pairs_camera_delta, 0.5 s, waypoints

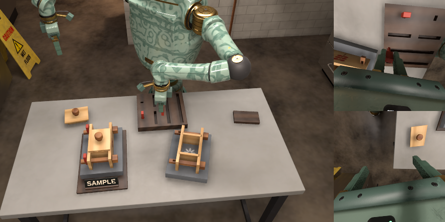R -484 -295 1354, 0 68 74, 33 70 -64, 110. L -24 -16 1335, -1 67 74, 7 -74 67, 19. Base. Camera 1968, 0 -68 -74

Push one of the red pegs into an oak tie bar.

R: position x=+0 y=+0 z=+0 | L: position x=+64 y=+52 z=-64 rotation rx=-0.4 ry=+4.1 rz=+3.8 grip=-19 | base forward=+0 left=+0 turn_left=+0.0
